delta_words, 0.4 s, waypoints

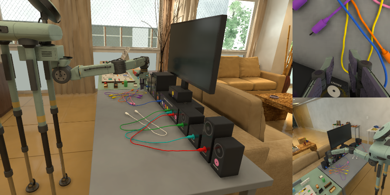R -9 428 1558, 0 100 0, -61 0 79, 26. Base. Camera 487, 1 32 95, 100 -4 0

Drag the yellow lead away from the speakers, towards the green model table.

R left 2 down 42 away 1 cw 10 B500500500
